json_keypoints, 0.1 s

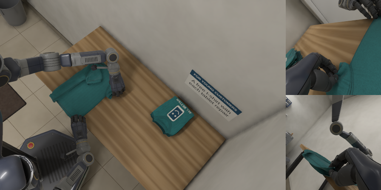R 299 63 809, 11 81 -58, 7 58 81, 0, tips 17 47 121, 22 59 126, 4 54 124, -13 51 122, -28 52 110. L 554 135 816, 0 -1 -100, 13 99 -1, 0, tips 18 -46 121, 22 -59 126, 4 -56 125, -13 -52 121, -27 -55 110. Base. Camera 352 -409 2163, 24 32 -92, 91 -40 10
{"right": {"points": [285.1, -33.9, 878.8, 297.8, 57.1, 801.0, 299.3, 68.6, 817.3], "thumb": [16.6, 46.6, 121.3], "index": [21.8, 58.6, 126.1], "middle": [4.0, 54.1, 124.1], "ring": [-12.6, 50.5, 121.7], "little": [-27.6, 52.0, 109.6]}, "left": {"points": [553.3, 136.1, 936.1, 555.1, 144.6, 816.0, 552.5, 124.8, 816.2], "thumb": [17.7, -45.9, 121.3], "index": [22.2, -59.4, 125.8], "middle": [4.4, -56.3, 125.0], "ring": [-12.9, -52.1, 121.4], "little": [-27.5, -54.5, 109.6]}, "base": [0.0, 0.0, 0.000]}

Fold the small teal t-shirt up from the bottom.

{"right": {"points": [286.5, -30.8, 884.4, 298.1, 57.7, 803.6, 299.3, 69.8, 819.5], "thumb": [18.6, 66.7, 111.0], "index": [19.8, 38.6, 118.0], "middle": [4.5, 48.2, 121.1], "ring": [-12.6, 50.4, 121.7], "little": [-27.5, 52.8, 109.6]}, "left": {"points": [550.8, 140.3, 935.7, 552.8, 148.0, 815.5, 550.7, 128.1, 815.9], "thumb": [19.1, -66.1, 111.0], "index": [20.3, -40.7, 118.6], "middle": [4.2, -49.8, 121.6], "ring": [-12.9, -51.9, 121.3], "little": [-27.4, -54.0, 109.6]}}
